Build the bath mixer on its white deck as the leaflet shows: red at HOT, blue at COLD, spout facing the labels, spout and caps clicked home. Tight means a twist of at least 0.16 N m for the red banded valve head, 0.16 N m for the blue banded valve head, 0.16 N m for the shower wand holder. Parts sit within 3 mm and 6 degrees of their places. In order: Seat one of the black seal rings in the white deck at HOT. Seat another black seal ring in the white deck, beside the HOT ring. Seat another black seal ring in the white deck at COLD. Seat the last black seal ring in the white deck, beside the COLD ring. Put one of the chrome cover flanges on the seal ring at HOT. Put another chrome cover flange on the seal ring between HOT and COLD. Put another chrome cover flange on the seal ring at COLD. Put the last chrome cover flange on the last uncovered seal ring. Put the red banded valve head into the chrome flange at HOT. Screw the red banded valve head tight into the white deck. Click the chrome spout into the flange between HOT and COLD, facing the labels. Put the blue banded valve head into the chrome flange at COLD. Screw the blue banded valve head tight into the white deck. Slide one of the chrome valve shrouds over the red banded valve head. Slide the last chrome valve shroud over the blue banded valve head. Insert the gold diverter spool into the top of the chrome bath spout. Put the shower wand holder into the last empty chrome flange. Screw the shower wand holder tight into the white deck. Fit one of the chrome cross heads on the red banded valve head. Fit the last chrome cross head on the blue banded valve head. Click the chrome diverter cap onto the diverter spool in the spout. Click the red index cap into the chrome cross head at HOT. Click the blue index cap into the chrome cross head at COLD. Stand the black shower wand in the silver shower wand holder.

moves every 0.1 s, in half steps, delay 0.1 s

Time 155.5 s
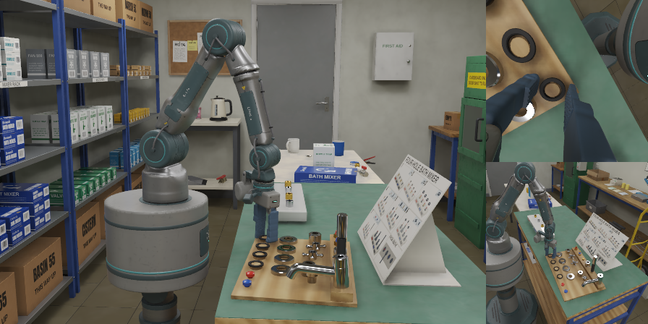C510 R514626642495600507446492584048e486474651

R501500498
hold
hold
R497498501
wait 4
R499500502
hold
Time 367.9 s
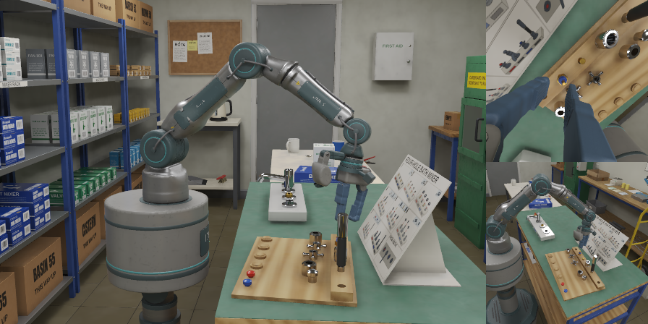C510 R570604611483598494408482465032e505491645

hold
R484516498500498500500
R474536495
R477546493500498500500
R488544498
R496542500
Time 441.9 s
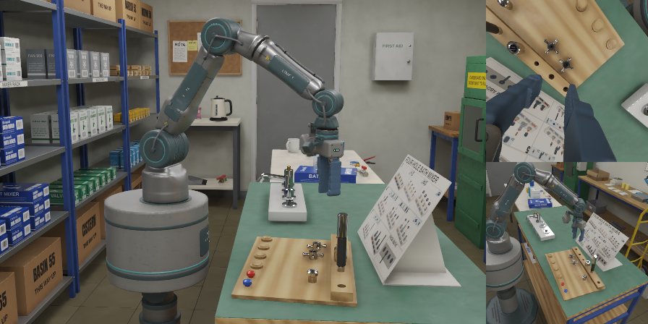C510 R560586614499600502464498593043e486475649

R507526387496478500500
R507538390496482500500
R507552399496488498500
R507556411496494498500
R505546434
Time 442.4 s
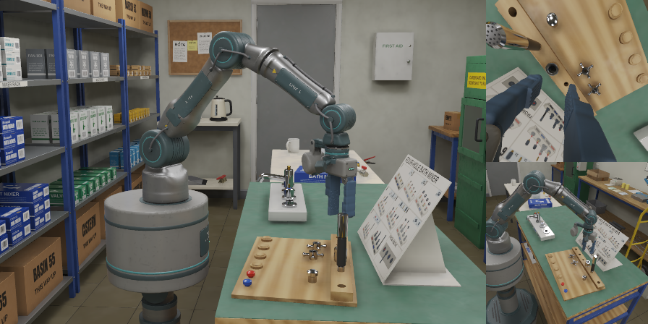C510 R562596586499600501451499587043e494486633

R505532459
R503514483
R500504496
hold
hold
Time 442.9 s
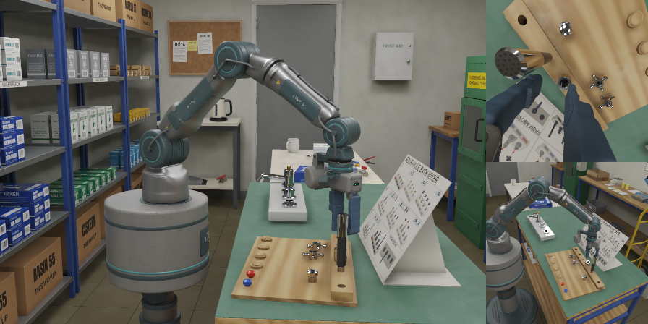C510 R563601580500600500451500587043e496490629

hold
hold
R499498506
hold
R499496506
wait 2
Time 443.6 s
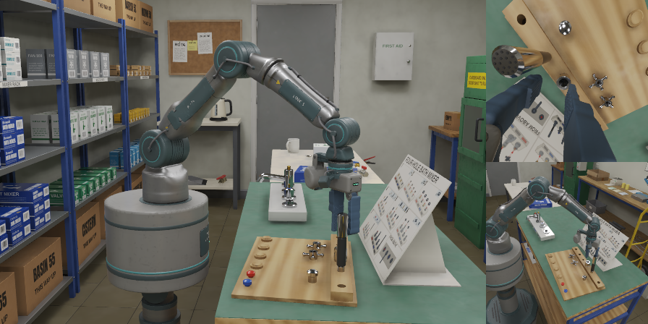C510 R563601581500600500451500587043e496490630

R496524511
R493548521500498500500
R493560521
R496552511
R497544505
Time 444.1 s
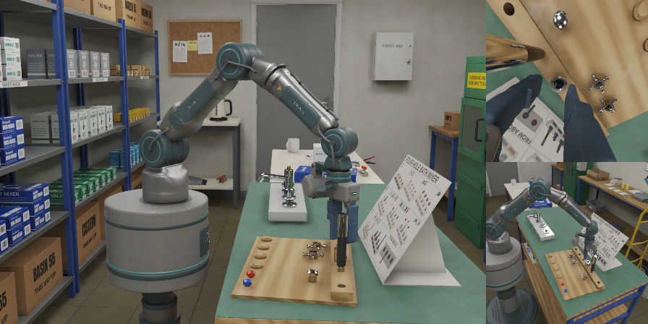C510 R562611584499600500450500587043e499493629

R499534502
R498518499
R500504496
hold
hold
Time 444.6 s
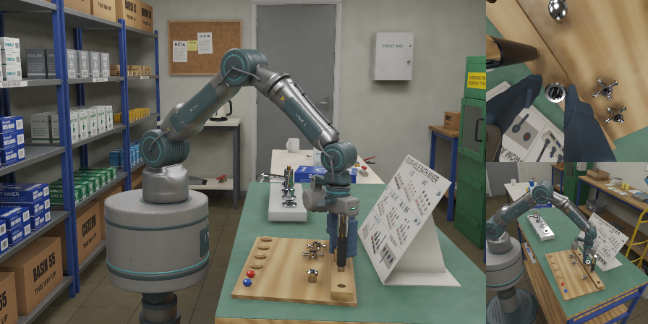C510 R562617583500600500450500587043e500496627

R499498502
R499498502500500500460
R499498502500500500460
R499498502500500500460
R499498502498500499490
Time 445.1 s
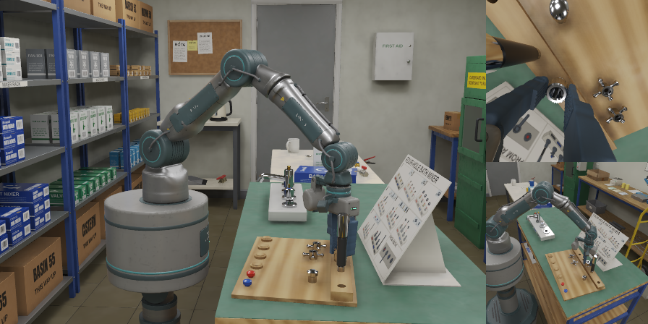C510 R562617583499600500450499587033e501496627

R499498502498500499490
R499498502500500500490
hold
hold
hold
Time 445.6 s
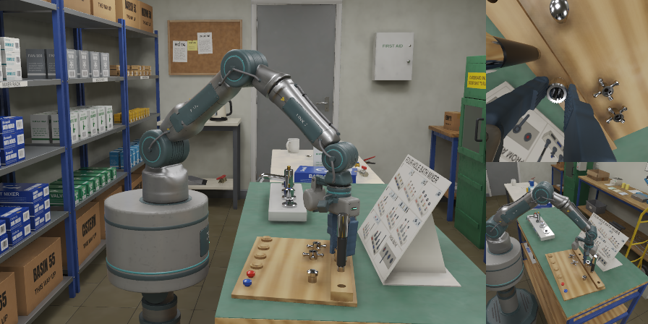C510 R562617583499600500450499587033e501496627

hold
R496480502
R497462505
R494450522498490499500
R492450546500476500500
R487458574500458500500
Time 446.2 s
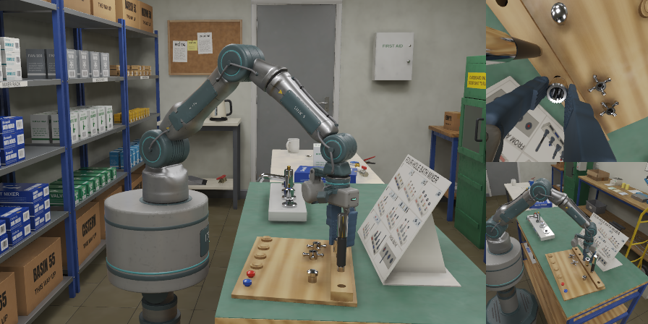C510 R562610588500600500443500582033e497490631

R484470598500444500500
R481480611500438500500
R480484614500436500500
R481488613501436502500
R481488613501438502500
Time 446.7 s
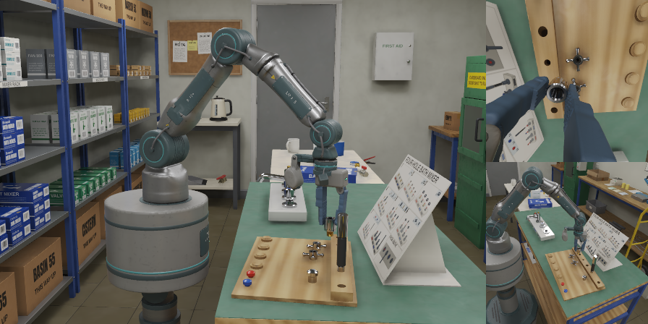C510 R557605615500600499409500540033e492479647

R482488613501438502500
R481488613502436499500
R481488614502436500500
R482488614502436500500
R483488613500438500500
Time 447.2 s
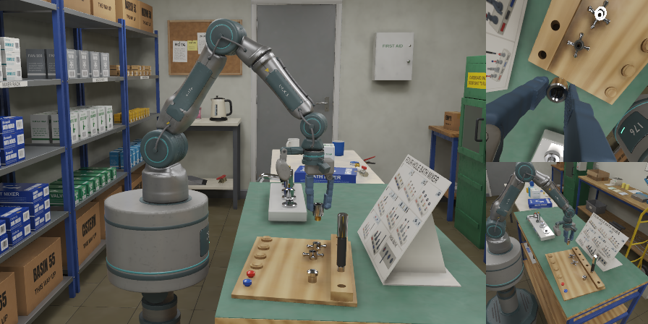C510 R552603644500600499401500484033e486472661

R481488612500438500500
R480488613502436501500
R481488613502436501500
R480488613502436501500
R482488613502438501500
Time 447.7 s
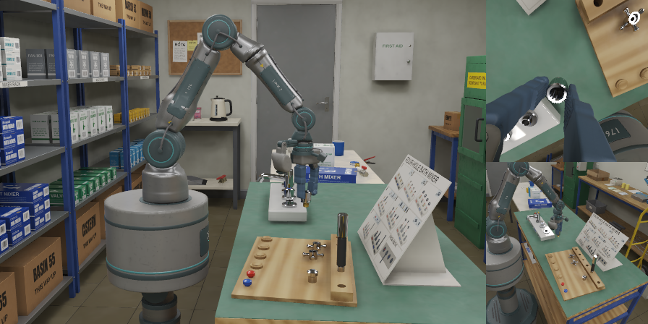C510 R547600673500600499427499432033e481468674

R482488611503438500500
R482488611503438500500
R482488609503438501500
R483490601502442499500
R486492576502456499500
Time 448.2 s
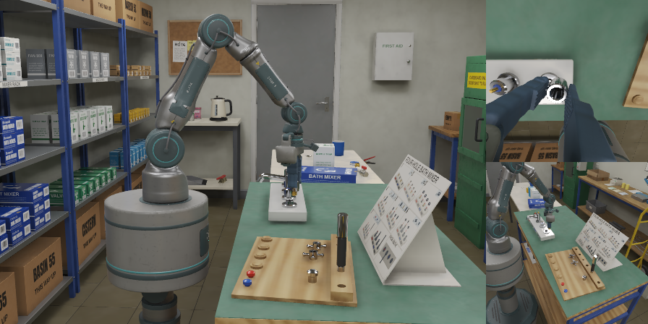C510 R543598702500600499474499403033e477467685

R491494550502472499500
R496494523502488502500
R499496506
R500496498502500500500
hold
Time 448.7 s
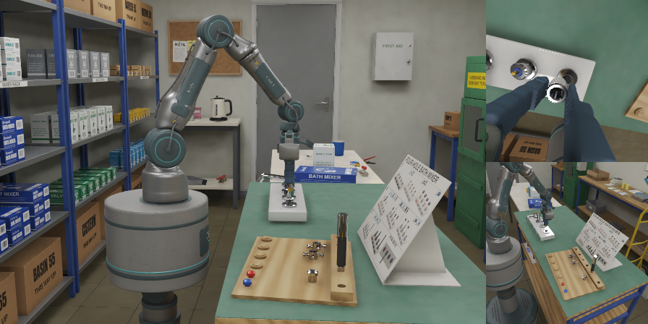C510 R542598708500600500487500401033e477468687

hold
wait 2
R497498496
hold
hold
R498496498
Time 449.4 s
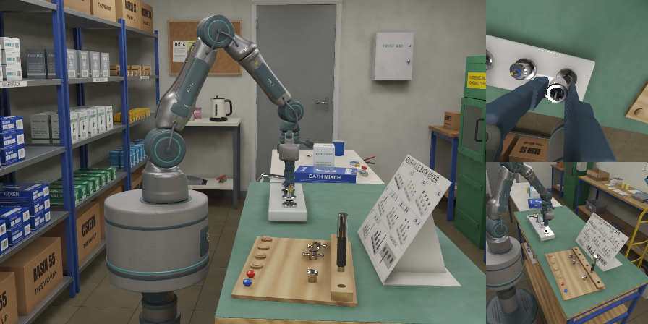C510 R542598708500600500487500401033e477468687

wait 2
R496514484
R494532473
R495536476
R496526488
R495518497
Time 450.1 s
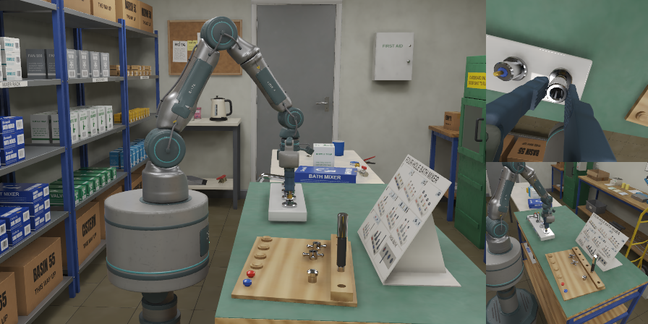C510 R541605704500600500487500401033e481469686

R496514499
R498512498
R498512498
R498506498
hold
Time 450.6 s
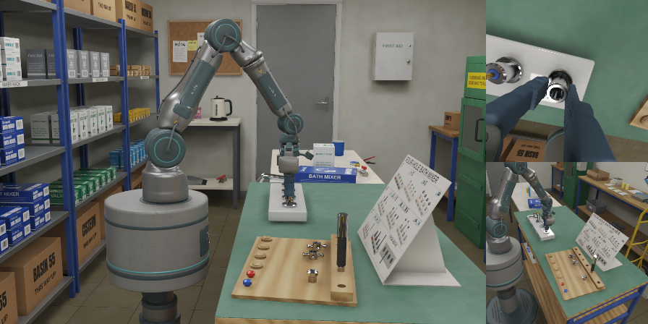C510 R541608704500600500487500401033e483471687

hold
R494500499500536500500
R490498501500572500500
R489498505500598500500
R488498507502612499500
R490498511503618501500
